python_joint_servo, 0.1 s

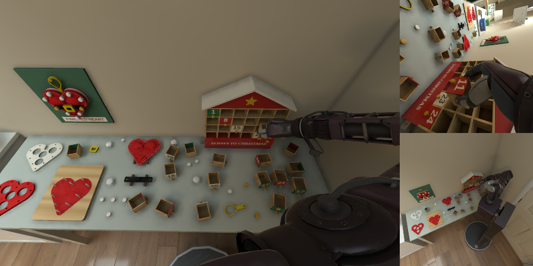R joints 40 97 -84 99 1 17 23, 377 -449 991, 51 -26 -82, 45 89 0, 41, tips 13 14 105, 20 67 105, 6 67 105, -8 35 47, -18 35 43. Torso joints 807. Base. Head -26 52. Camera 117 -37 1521, 56 -27 -78, -44 -90 0
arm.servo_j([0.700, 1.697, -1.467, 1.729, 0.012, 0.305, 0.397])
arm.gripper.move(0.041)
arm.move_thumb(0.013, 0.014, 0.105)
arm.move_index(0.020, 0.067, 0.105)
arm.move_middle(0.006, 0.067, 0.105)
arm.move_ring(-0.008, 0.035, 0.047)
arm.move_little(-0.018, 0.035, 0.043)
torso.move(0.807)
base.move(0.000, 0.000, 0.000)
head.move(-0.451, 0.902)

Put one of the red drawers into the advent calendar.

arm.servo_j([0.674, 1.679, -1.419, 1.683, -0.050, 0.332, 0.465])
arm.gripper.move(0.026)
arm.move_thumb(0.014, 0.033, 0.101)
arm.move_index(0.019, 0.059, 0.104)
arm.move_middle(0.005, 0.058, 0.103)
head.move(-0.449, 0.901)
